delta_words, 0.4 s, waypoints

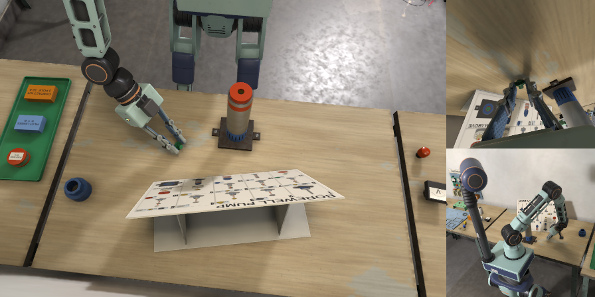R -126 747 343, 48 83 -29, 51 0 86, 24. Base. Camera 784, 1 92 40, 100 -1 0

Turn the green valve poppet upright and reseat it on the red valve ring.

R left 2 down 6 away 1 tipnear 9 tipright 15 close 6 B500500500
